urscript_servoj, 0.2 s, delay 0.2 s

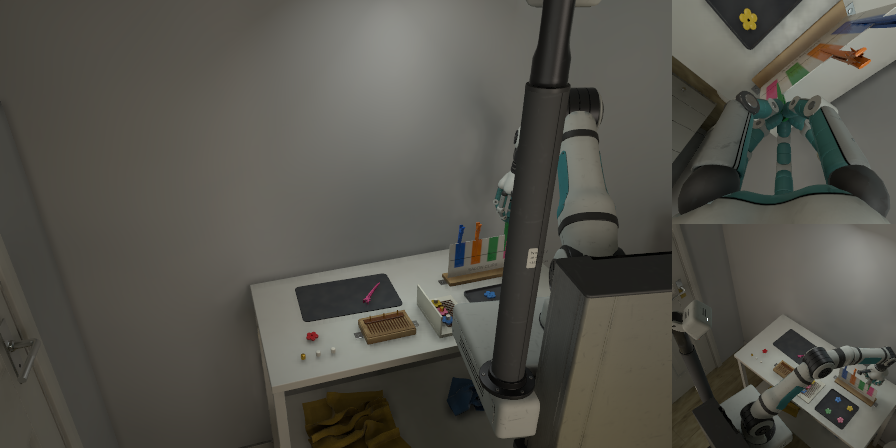R joints 13 44 77 9 60 -26, 690 -106 991, 1 13 -99, 99 16 3, 10, tips 0 -15 145, 9 -3 143, 8 10 144, -7 9 144, -9 -4 143. Torso joints 727. Base. Camera -689 488 1733, 89 -4 -46, -7 -100 -4
servoj([0.2199, 0.7757, 1.3416, 0.1513, 1.0445, -0.4608])
rq_move(239)
set_thumb([0.000, -0.015, 0.145])
set_index([0.009, -0.003, 0.143])
set_middle([0.008, 0.010, 0.144])
set_ring([-0.007, 0.009, 0.144])
set_little([-0.009, -0.004, 0.143])
set_torso([0.727])
set_base([0.000, 0.000, 0.0000])

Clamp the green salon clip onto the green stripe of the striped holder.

servoj([0.1619, 0.7353, 1.4126, 0.1508, 1.0013, -0.4089])
rq_move(255)
set_thumb([-0.001, 0.008, 0.128])
set_index([-0.009, -0.004, 0.131])
set_middle([0.002, -0.007, 0.133])
set_ring([0.005, -0.007, 0.131])
set_little([0.008, -0.003, 0.132])
set_base([0.000, 0.000, 0.0002])
